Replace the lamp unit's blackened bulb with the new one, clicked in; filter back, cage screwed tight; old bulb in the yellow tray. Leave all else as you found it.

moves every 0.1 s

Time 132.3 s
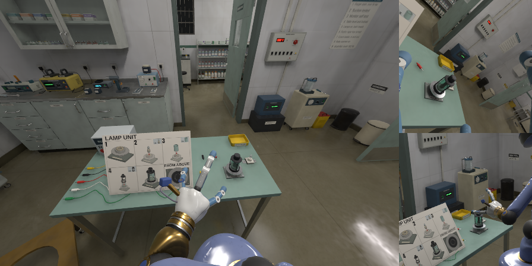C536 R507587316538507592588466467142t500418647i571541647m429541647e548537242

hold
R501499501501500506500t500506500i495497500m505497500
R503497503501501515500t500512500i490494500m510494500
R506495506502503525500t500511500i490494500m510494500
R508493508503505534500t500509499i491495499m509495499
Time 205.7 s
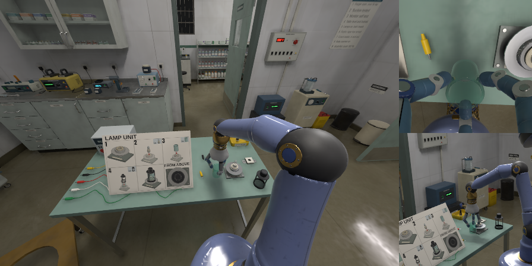C536 R523634361500600500593500464041t500471646i524515647m475514646e548541292

R509451504500502500500e499494485
R519456508500504500500
R532469514499505500500
R542481518499507500500
R546491519499508500500
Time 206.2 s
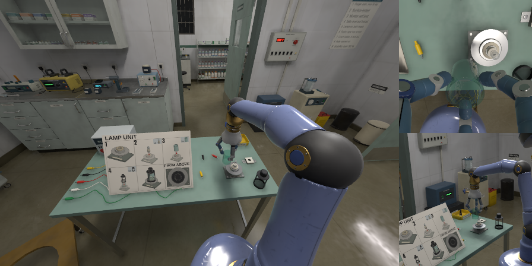C536 R537616368499600499590501456041t500471646i524515647m475514646e550541289

R543498518500508499500
R531510513500507499500
R518522508500507499500
R507529503500506500500
R501529501501505500500e506504505
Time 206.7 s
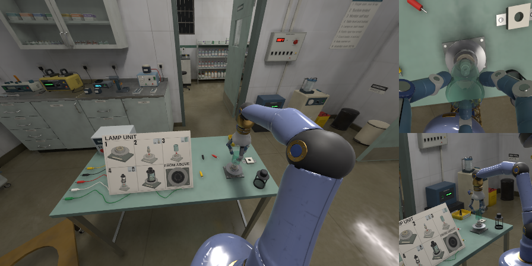C536 R549626373499600499583500445041t500471646i524515647m475514646e556544295

R500523500501504499500
R500517499
R499509500500501500500
hold
hold
hold
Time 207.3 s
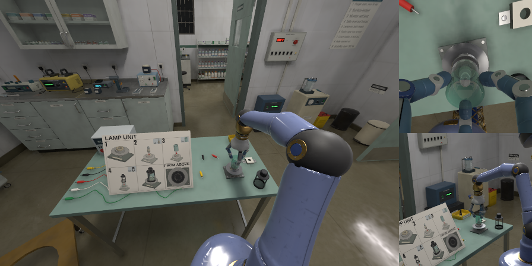C536 R549632373500600499582500442041t500471646i524515647m475514646e557546297

R500501500
R500503500
R500505500
R500505500
R500505500
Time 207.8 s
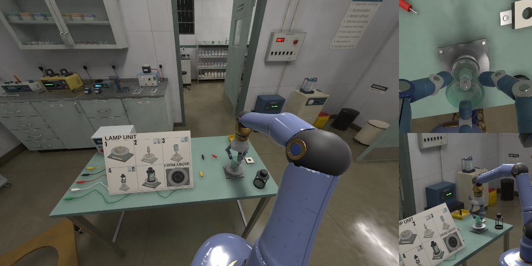C536 R549634373500600499582500442041t500471646i524515647m475514646e558546297

R500505500
R500506500
R500499500
hold
R500500500
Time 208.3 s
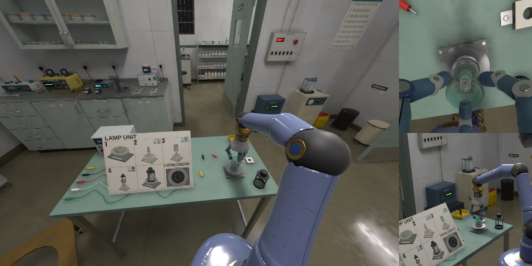C536 R549634373500600499582500442041t500471646i524514646m475514646e558546298

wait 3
Rt500507498i491494497m508495497
Rt500502499i497498499m503498499
Rt500499500i501500500m499500500
Rt500499500i501501500m499501500
Rt500499500i501501500m499501500
Rt500498500i502501500m498501500
Rt500494500i506503500m496503500
Rm495503500
Rt500497500
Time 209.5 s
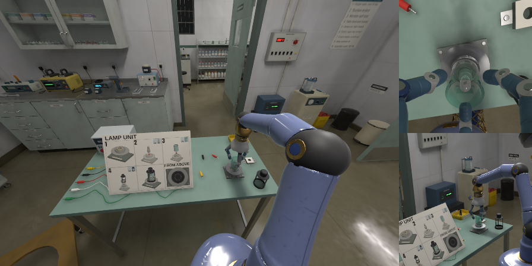C536 R549635373500600499582500442054t500464646i530518647m470517646e558546298

hold
R500498500
R501487500
R503475498501499500500t500502500i497498499m502499500
R512470491504496498500t500504500i496497499m504498500
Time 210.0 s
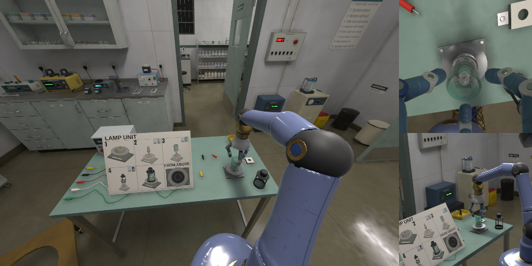C536 R549629373500600500582500443056t500464646i531518647m469518646e557545295

R522471484507493496500t500504500i496497500
R531481477510490495500t500501500i499499500m501499500
R536492474511488493500t500504499i494497499m506497499
R538497474511488492500t500501500i499500500m501500500
R536498475511488492500t500504499i495497499m505497499
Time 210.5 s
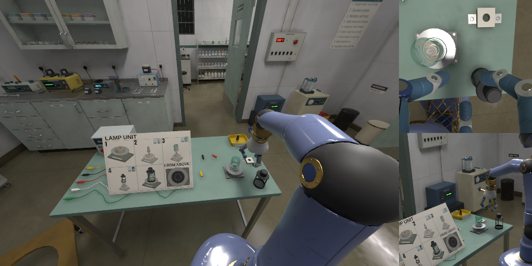C536 R566621362508598519591501459044t500469646i526515646m474515646e547536274

R532501477509489492500t500500501i502501501m499501501
R527505480507491493500
R519507486505493495500
R512507491503496496500t500499500
R506505496m499500500
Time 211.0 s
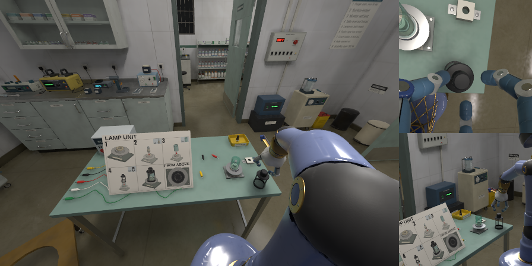C536 R579623354515593534596495473046t500469647i527516647m473516647e538534265

R502502499
R501500499500500500500
hold
hold
R500502501496498501500
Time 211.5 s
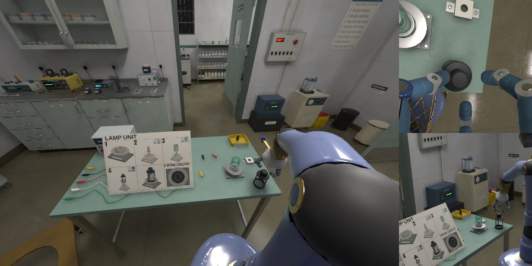C536 R580624353515593534596494473047t500468646i527516647m473516647e538534265

R500504502492497502500
R500507503489495504500
R500508503486494505500
R501509503485494505500
R502510502485495505500
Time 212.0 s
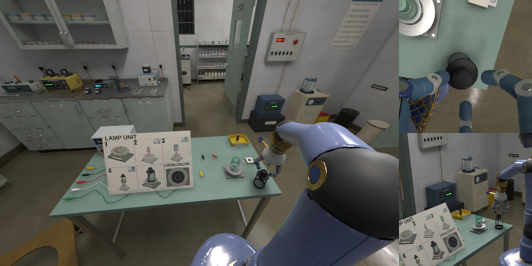C536 R579627354506599514599496483047t500468646i527516647m473516647e550536274

R501512501487495505500
R501515502491496505500t500503500i497498500m503498500
R500516501495498503500t500505500i495497500m504497500e517507511
R500514500m504497500
R500508500t500505500i495497500m505497500
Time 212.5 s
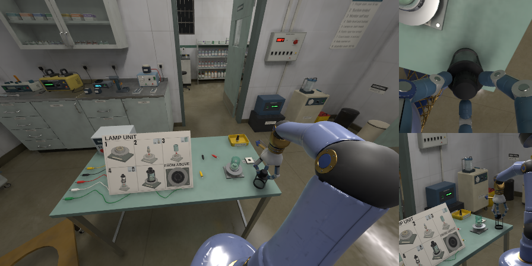C536 R580635354499600499599501489039t500472646i523514647m476514647e561541283

Rt500505500i495497500m505498500
Rt500505500i495497500m505498500
Rt500505500i495497500m505497500
Rt500499500i499500500m505497500
Rt500505498i492495496m507496497
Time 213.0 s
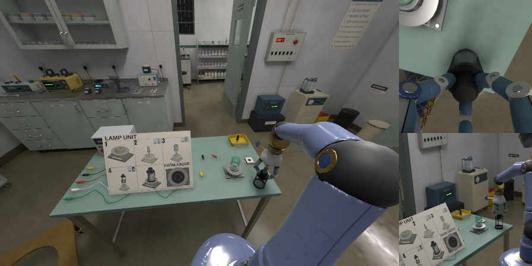C536 R580635354499600500599501489029t500476647i520511648m481511648e561541283

Rt500516493i479488488m519489489
Rt500521490i474485484m524487485
R500499500500498500500i475486485m523487485
R500493500500488500500
R500486500500475500500
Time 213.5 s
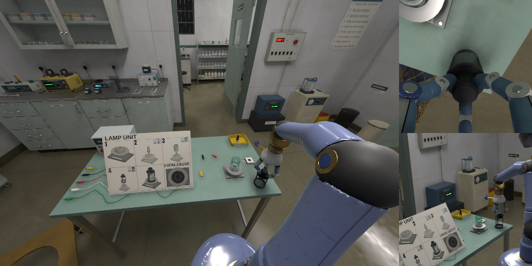C536 R580634354499600500600501502025t500478646i518510646m483510646e561541282

R500480500500463500500t500520490i474485484m524487485
R500476500500454500500t500523488i471483481m527485482
R500474500500450500500t500525486i469482477m529483478
R500474500500450500500t500526485i467481476m531482477e502499492
R500474500500449500500
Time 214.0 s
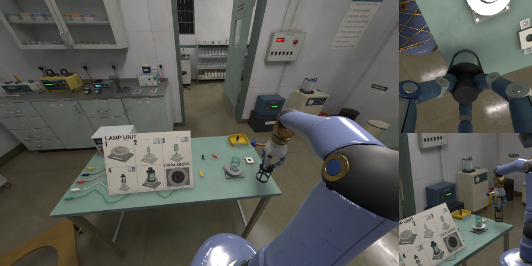C536 R579620354500600500563500578025t500479646i518510646m483510646e560539278

R501474500500449500500
R500474500500449500500
R500474500499449500500
R498476501499449500500
R495480503500449500500e509502499
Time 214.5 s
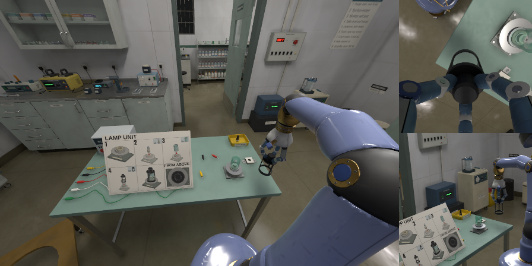C536 R579607355500600500472500596025t500479646i518511646m483510646e560539276

R489486507500449500500
R484492511500449500500
R479497514500449500500
R478498514500450500500
R478498514500450500500e516509512
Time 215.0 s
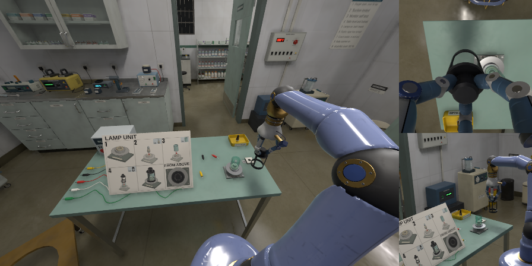C536 R569604361500600500405500533025t500479646i518511646m483510646e566542279

R479498514500450500500
R478499514500449501500
R478499514500449501500t500525486i468480476m531483477
R478498514501449500500
R478498514501450500500e511515520
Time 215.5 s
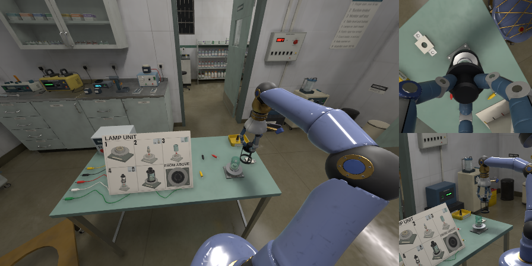C536 R557603368500600499419500441025t500479646i518510646m483510646e573548289

R478498514501450500500e510517523
R480500514500451500500e508516523
R485504510500456500500
R491508506501464501500
R496509502501473501500
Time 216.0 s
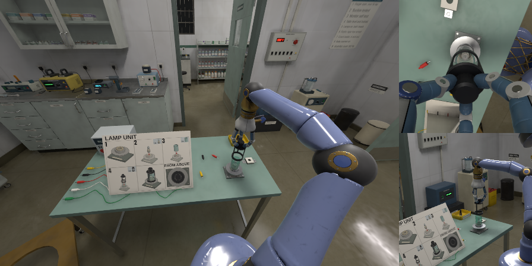C536 R549605373499600500486499401025t500479646i518510646m483510646e578556299

R499507500500482500500
R500504499500491500500
hold
hold
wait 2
R500500500
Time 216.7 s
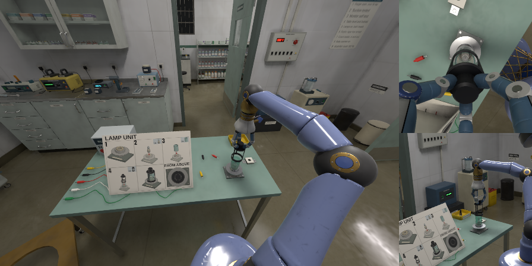C536 R549606373499600500498500400025t500479646i518510646m483510646e580557300

R500501500
R500503500
R500504500
R500505500
R500505500
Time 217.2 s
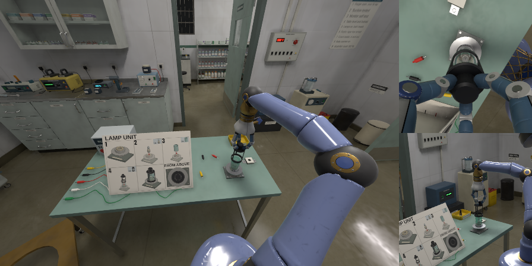C536 R549608373499600500498500400025t500479646i518510646m483510646e580558300

R500505500
R500505500500499499500
R500505500500497499500t501523488i470481478m528484480
R499505500500495500500t501518492i476484485m522487487
R500506500500493501500
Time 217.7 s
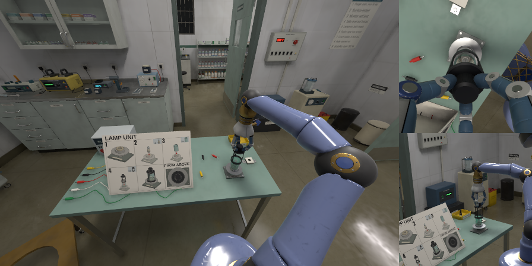C536 R549611373500600499504499400025t500479646i518510646m483510646e581558300

R500506500500493500500m522487486
R500505500500494500500t501519491
R500505500500494500500
R500505499500493500500
R500505499500493500500
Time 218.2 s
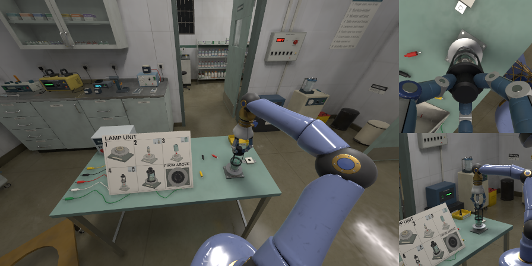C536 R549614373500600499516499401025t500478646i518510646m483510646e583560300

R500505500500494500500
R500505500500494500500
R500505500500493500500
R500505500501493500500
R500506500501493500500
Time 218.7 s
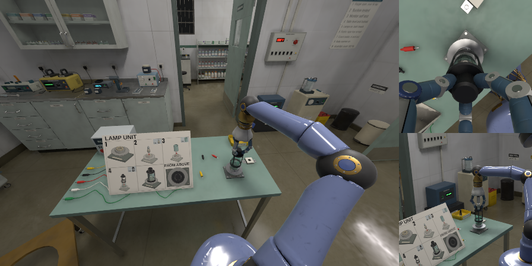C536 R549618373500600500529500404025t500478646i518510646m483510646e584562301

R500505500500494500500e505507502
R500505500500494500500
R500505500500494500500
R500505500500496500500
R500506500
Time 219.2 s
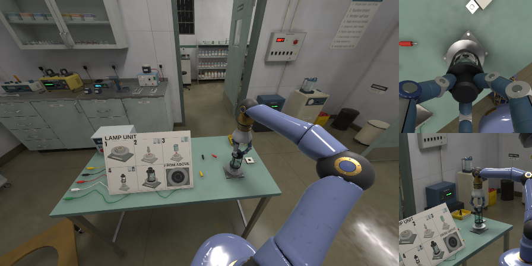C536 R549620373500600500538500407025t500478646i518510646m483510646e586564302

R500506500
R500505500
R500505500
R500505500
R500505500
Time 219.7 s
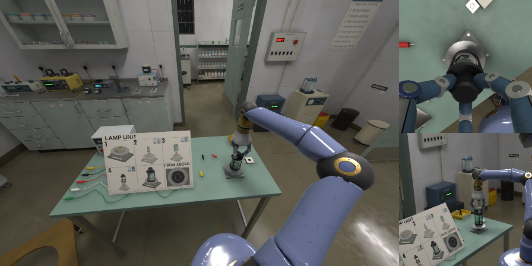C536 R549623373500600500537500407025t500478646i518510646m483510646e587565302

R500505500
R500505499
R500505499
R500505500
R501506501t501520490i475484483m524487485
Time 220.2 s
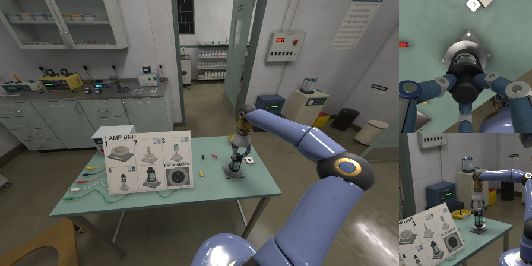C536 R549626373500600500538500407025t500479646i518510646m483510646e588565302

R501500500t501524487i470482479m528484481
Rt501524487
R501500501t501524487
Rt501524487
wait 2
R501500501500502500500t501526486i468480476m530483478
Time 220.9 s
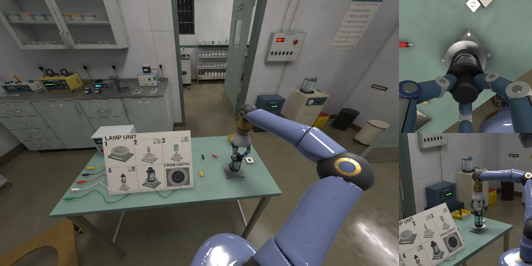C536 R549625373500600500538500407025t500479646i518510646m483510646e588565302

R501500501500507501500t501526486
R501500501500520501500t501526486
R501500500500534500500t501526486
R501500500499545500500
R501500501499551500500
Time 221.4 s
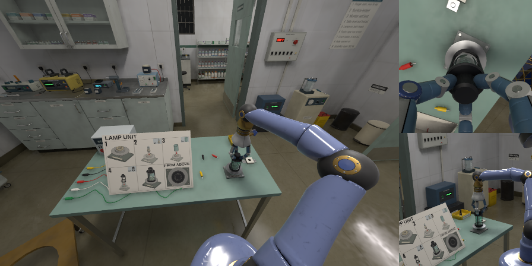C536 R549625373499600500492500400025t500479646i518510646m483510646e584561300

R501500501500553500500e486486495
R501500500500553500500
R501500500499553500500
R501500500499553500500
R501500500500553500500
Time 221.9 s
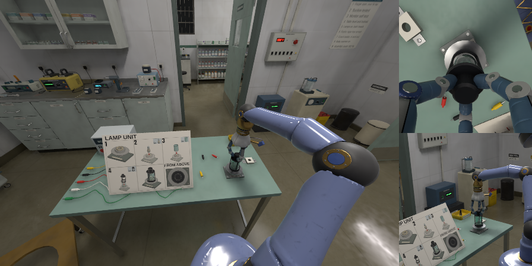C536 R549626373499600499413499451025t500479646i518510646m483510646e575553298

R501500500500553500500
R501500500499553500500e486492498
R501500500499553500500
R501500500500553500500
R500500500500553500500
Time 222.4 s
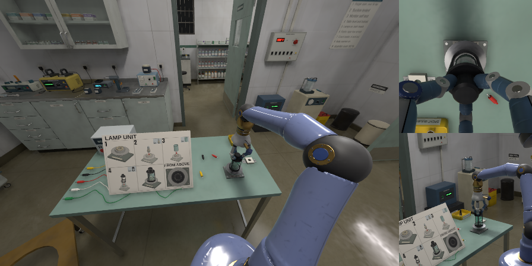C536 R549626374500600500412500547025t500479646i518510646m483510646e567548296

R500500499500553500500
R500500500500553500500e489495499
R500500500500552500500
R500500500500553500500
R500500499500552500500
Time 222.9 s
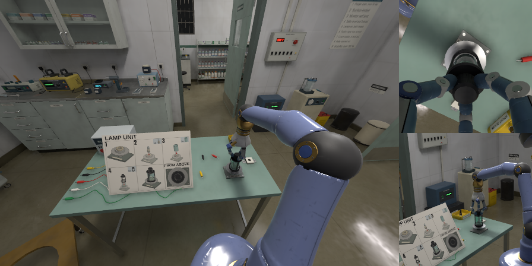C536 R549626374500600500491500600025t500479646i518510646m483510646e559545296

R500500500500552500500
R500500500500553500500
R500500500500553500500e493499500
R500500500500553500500
R500500500500553500500
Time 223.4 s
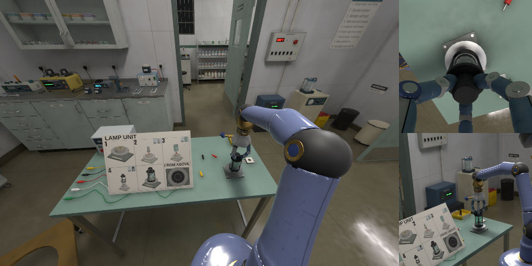C536 R549626373499600500578501563025t500479646i518510646m483510646e554544295

R499500500500553499500
R500500500500553500500
R500500500500552500500
R500500500500552500500
R500500501500553499500e496500501
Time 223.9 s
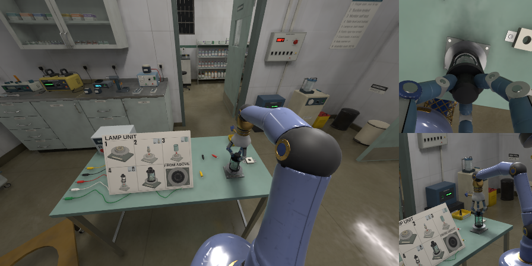C536 R549626373499600500595501469025t500479646i518510646m483510646e549543295

R500500501500553499500
R500500501500552500500
R500500500500551500500
R500500500500545500500
R500500500500535500500
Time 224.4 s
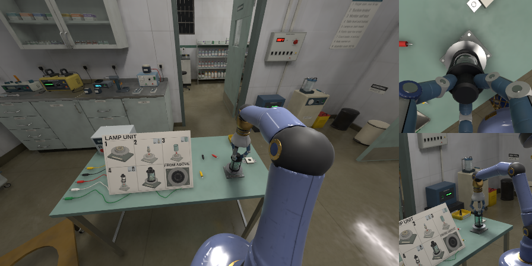C536 R549626373499600500531500405025t500479646i518510646m483510646e547543295

R501500501500520500500
Rt501526486m529483479
Rt501523488i471482479m527484482
Rt501526486i468480476m529483479
Rt501520490i475484483m523486485
Rt500507497i491494496m509495496
R501500500500498500500t500499500i500500501m500500501
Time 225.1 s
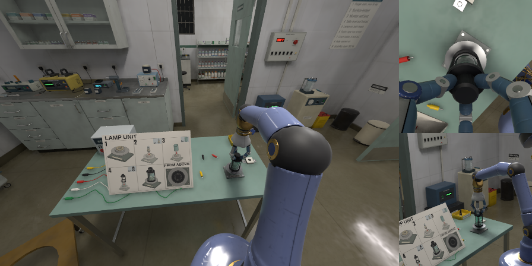C536 R549626373499600500514500401026t500479646i519511646m482511646e546543296

R501500500500496500500t500499500i501500500m499500500
R500501500500492500500t500498500i501500500m499501500
R500501500500482500500i502501499m499501499
R500500500500471500500t500495500i506503500m495504500
R500500500500459500500t500494500i506503499m494504499
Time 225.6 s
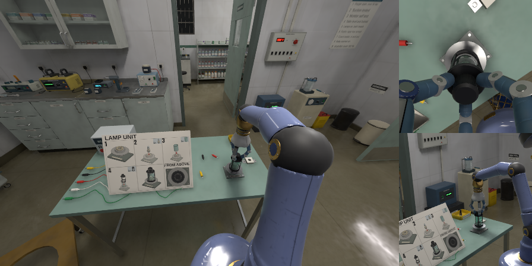C536 R549626373500600500547500412036t500474646i523513647m478513646e547543295

R500500500500451500500t500496500i504502500m495503500e509501500
R500500500500448500500
R501499500500448500500
R500500500500447500500t500499500
R500500500500447501500
